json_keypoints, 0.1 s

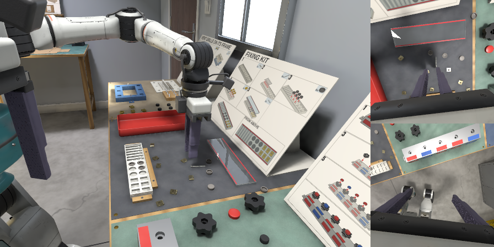R 342 -150 213, 0 0 -100, 0 -100 0, 128. L 500 265 49, -1 0 -100, 43 -90 0, 25. Base. Camera 567 -304 412, -13 89 -44, 99 16 3
{"right": {"points": [341.4, -149.8, 333.3, 341.5, -75.6, 213.4, 341.5, -223.6, 213.2]}, "left": {"points": [501.8, 265.1, 169.0, 510.1, 244.5, 49.0, 490.7, 285.3, 49.1]}, "base": [0.0, 0.0, 0.000]}

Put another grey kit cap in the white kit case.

{"right": {"points": [341.4, -150.0, 333.2, 341.5, -75.7, 213.3, 341.5, -223.7, 213.0]}, "left": {"points": [541.0, 282.5, 156.0, 550.6, 262.3, 36.0, 531.2, 303.1, 36.1]}, "base": [-0.1, 0.0, 0.000]}
